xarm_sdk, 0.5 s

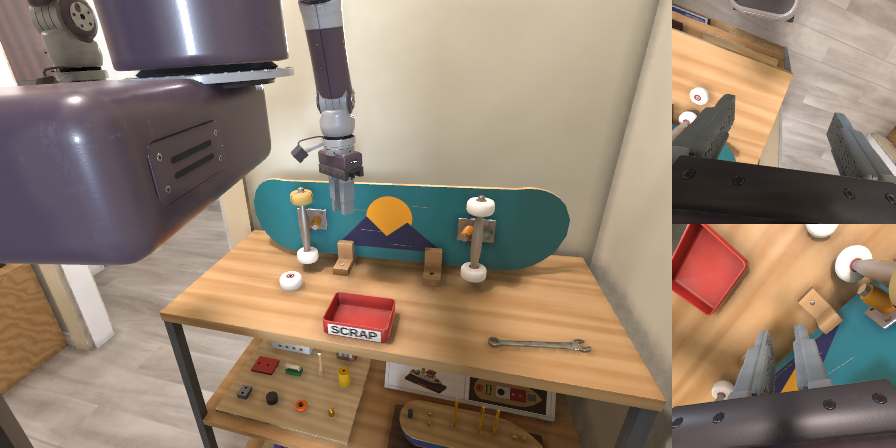R 506 -226 200, -1 -1 -100, 73 68 -1, 23. L 328 150 351, 0 0 -100, 0 100 0, 94. Base. Camera -231 -328 495, 90 15 -41, 13 -99 -6
right.set_servo_cartesian([506.3, -226.0, 199.9, -179.2, 0.1, 133.1])
right.set_gripper_position(210)
left.set_servo_cartesian([328.0, 149.5, 350.7, 179.9, -0.1, 180.0])
left.set_gripper_position(850)
base.move(0.0, 0.0, 0.0)

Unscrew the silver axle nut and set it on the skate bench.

right.set_servo_cartesian([561.0, -131.6, 246.4, -179.5, 0.3, 93.5])
right.set_gripper_position(226)
left.set_servo_cartesian([328.1, 149.7, 350.7, 179.9, -0.1, 180.0])
base.move(0.0, -0.1, 0.0)
